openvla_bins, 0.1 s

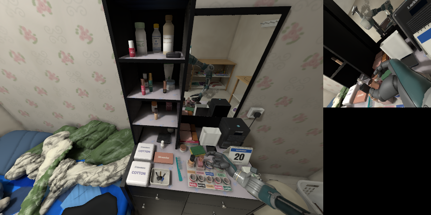R 276 300 630, -96 -3 29, 26 -51 82, 38, tips 15 20 125, 24 73 126, 6 74 126, -10 41 66, -22 39 60. Base. Head -15 34. Camera 978, 0 -83 -56

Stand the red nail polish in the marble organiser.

137 123 122 128 128 128 102 128 128 128 128 128 128 128 128 128 128 128 128 128 128 128 128 128 128 128 128
